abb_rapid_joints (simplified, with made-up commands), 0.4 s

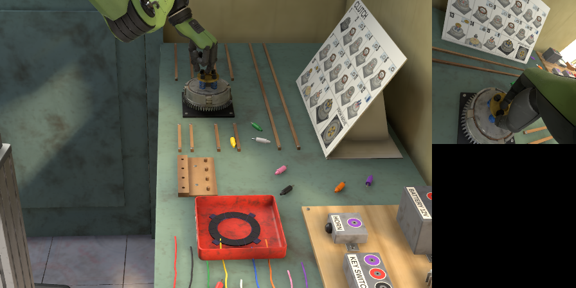R joints 6 35 80 -100 108, 378 -505 107, 1 1 -100, -44 -90 -1, 6, tips 15 32 125, 16 62 125, 6 43 74, -10 40 66. Torso joints 918. Base. Camera -1148 -604 814, 85 3 -53, 5 -100 3
MoveAbsJ [6.1,34.7,80.5,-100.4,108.2], v10, fine, tool0;
g_MoveTo 5.6;
Set_thumb [14.7,32.1,124.7];
Set_index [15.7,62.0,125.3];
Set_middle [6.4,43.5,74.3];
Set_ring [-9.7,39.9,66.0];
Set_torso [918.3];
Set_base [0.0,0.0,0.0];

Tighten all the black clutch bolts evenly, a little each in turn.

MoveAbsJ [6.0,34.7,80.4,-100.6,108.6], v10, fine, tool0;
g_MoveTo 0.0;
Set_thumb [15.8,46.1,121.0];
Set_index [16.7,49.9,122.6];
Set_middle [6.4,43.5,71.4];
Set_ring [-9.7,40.9,64.0];
